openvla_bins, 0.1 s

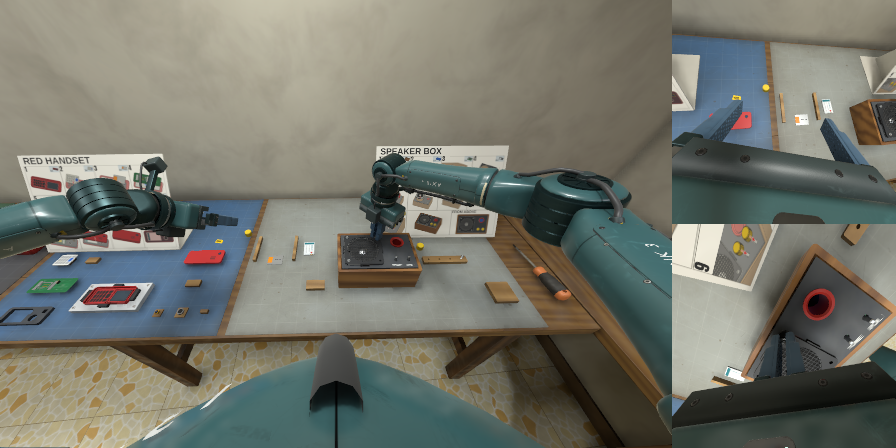R 117 30 649, -2 73 68, 69 50 -52, 7. L -297 -15 530, 19 6 98, 97 15 -20, 110. Base. Head 0 43. Camera 568, 0 -73 -68

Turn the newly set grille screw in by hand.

128 128 128 127 160 156 0 128 128 128 128 128 128 255 128 128 128 128 128
